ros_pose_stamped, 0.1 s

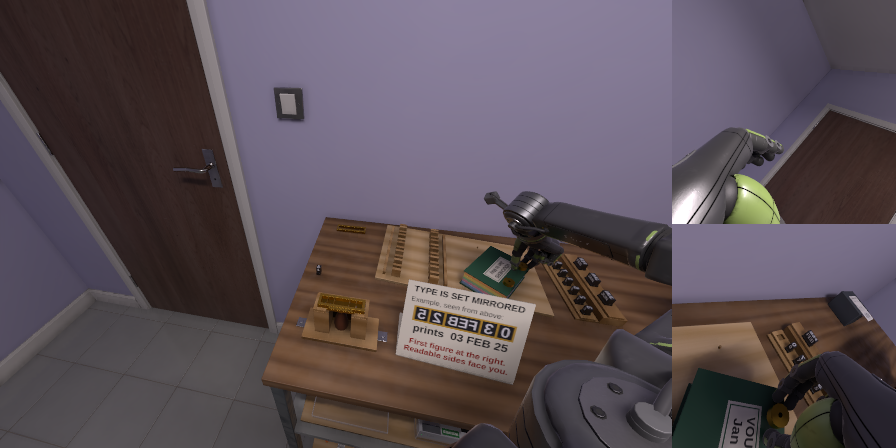R 255 -730 77, -1 0 -100, -24 -97 1, 27, tips 16 26 124, 24 68 126, 6 68 125, -10 41 59, -22 40 54. L 341 377 493, 75 -65 12, -57 -73 -38, 96, tips 15 12 123, 21 -106 124, 4 -106 125, -13 -107 122, -28 -104 102. Base. Head -33 36. Camera 94 -49 573, 68 -44 -59, -54 -84 0
right_pose: {position: {x: 0.2552, y: -0.7304, z: 0.0768}, orientation: {x: 0.993, y: -0.120, z: -0.006, w: 0.003}}
right_gripper: {position: 0.0269}
right_thumb: {thumb_x: 0.0158, thumb_y: 0.0257, thumb_z: 0.1241}
right_index: {index_x: 0.0236, index_y: 0.0678, index_z: 0.1256}
right_middle: {middle_x: 0.0061, middle_y: 0.0676, middle_z: 0.1248}
right_ring: {ring_x: -0.0104, ring_y: 0.0412, ring_z: 0.0590}
right_little: {little_x: -0.0219, little_y: 0.0401, little_z: 0.0537}
left_pose: {position: {x: 0.3410, y: 0.3769, z: 0.4931}, orientation: {x: 0.562, y: -0.350, z: 0.740, w: 0.119}}
left_gripper: {position: 0.0960}
left_thumb: {thumb_x: 0.0150, thumb_y: 0.0120, thumb_z: 0.1231}
left_index: {index_x: 0.0211, index_y: -0.1056, index_z: 0.1242}
left_middle: {middle_x: 0.0040, middle_y: -0.1062, middle_z: 0.1253}
left_ring: {ring_x: -0.0126, ring_y: -0.1069, ring_z: 0.1215}
left_little: {little_x: -0.0281, little_y: -0.1044, little_z: 0.1022}
base: {forward: 0.0000, left: 0.0000, turn_left: 0.000}
head: {pan: -0.575, tilt: 0.628}

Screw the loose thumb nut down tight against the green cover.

right_pose: {position: {x: 0.2548, y: -0.7298, z: 0.0765}, orientation: {x: 0.994, y: 0.111, z: -0.007, w: -0.002}}
right_gripper: {position: 0.0273}
right_thumb: {thumb_x: 0.0148, thumb_y: 0.0255, thumb_z: 0.1241}
right_index: {index_x: 0.0236, index_y: 0.0679, index_z: 0.1256}
right_middle: {middle_x: 0.0061, middle_y: 0.0680, middle_z: 0.1248}
right_ring: {ring_x: -0.0104, ring_y: 0.0408, ring_z: 0.0640}
right_little: {little_x: -0.0220, little_y: 0.0401, little_z: 0.0557}
left_pose: {position: {x: 0.3405, y: 0.3771, z: 0.4932}, orientation: {x: 0.562, y: -0.349, z: 0.740, w: 0.120}}
base: {forward: -0.0001, left: -0.0001, turn_left: 0.000}
head: {pan: -0.572, tilt: 0.627}
